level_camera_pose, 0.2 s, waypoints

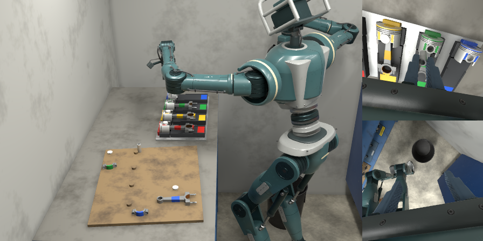R 508 842 2176, 0 100 1, 71 -1 71, 80. L -90 889 1927, 1 100 -1, 7 1 100, 15. Base. Camera 1025, -2 48 88, 100 4 0
R627711794500600501571499571080 L478722732501600499507501600015 B500500500

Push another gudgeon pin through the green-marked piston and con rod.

L477726736501600500508500600000
